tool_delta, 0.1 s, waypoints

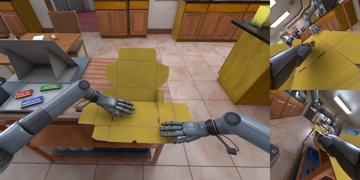R 211 570 242, -30 95 4, -94 -30 15, 29, tips 58 103 74, 34 144 95, 6 153 101, -22 144 97. L -106 567 378, 27 96 -4, -96 27 9, 28, tips 58 -103 74, 33 -143 97, 6 -153 102, -22 -144 98. Base. Head 0 45. Camera 1397, 0 71 71, 100 0 0

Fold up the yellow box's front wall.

R527519504501500501499t501500499i500500501m500500500r500501499 L500505507499501503499t500500500i500500500m500501500r500500500
